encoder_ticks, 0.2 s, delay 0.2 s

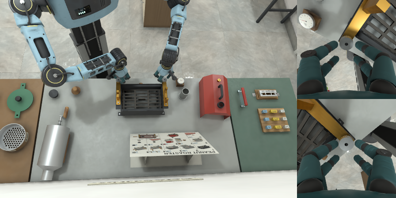R joints 60 16 -102 102 56 -78 -102, 315 11 959, 1 0 -100, -96 -27 -1, 32, tips 18 -24 131, 19 24 131, -19 24 131, -19 -24 131. L joints 46 49 -72 97 60 -77 137, 444 229 967, 0 0 -100, 0 -100 0, 33, tips 18 25 131, 19 -25 131, -19 -24 131, -19 24 131. Torso joints 913. Base. Camera 803 -208 2026, -25 25 -93, 55 83 8
2727,2229,887,3207,2683,1160,883,32,18,-24,131,19,24,131,-19,24,131,-19,-24,131,2575,2603,1226,3147,2731,1170,3606,33,18,25,131,19,-25,131,-19,-24,131,-19,24,131,913,0,0,2048

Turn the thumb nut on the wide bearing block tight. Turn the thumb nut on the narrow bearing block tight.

2773,2230,834,3231,2709,1195,595,32,18,-24,131,19,24,131,-19,24,131,-19,-24,131,2541,2572,1265,3127,2704,1154,3924,33,18,24,131,19,-25,131,-19,-23,131,-19,24,131,913,0,0,2048
